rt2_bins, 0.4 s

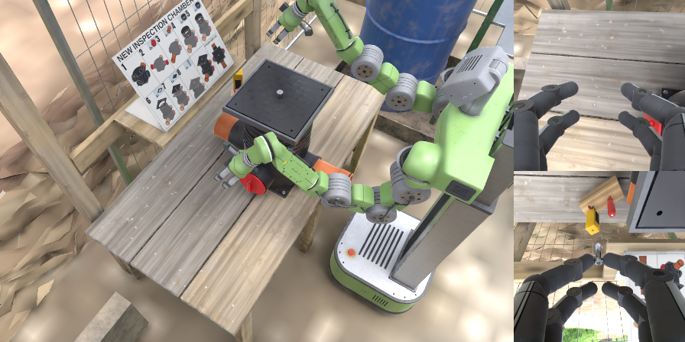R 737 -75 502, 55 5 -84, -6 100 2, 8, tips 18 -12 146, 18 12 147, -18 10 146, -18 -10 146. L 617 427 315, 56 14 -82, 10 -99 -10, 45, tips 19 30 147, 18 -31 146, -18 -31 147, -18 31 147. Base. Camera 121 1011 1474, 30 -47 -83, -84 -54 0

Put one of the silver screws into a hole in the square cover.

0 119 180 120 129 129 108 246 128 128 128 128 128 128 128 128 128 128 128 128 128 128 128 128 128 128 163 128 128 128 128 128 128 128 128 128 128 128 128 128 128 128
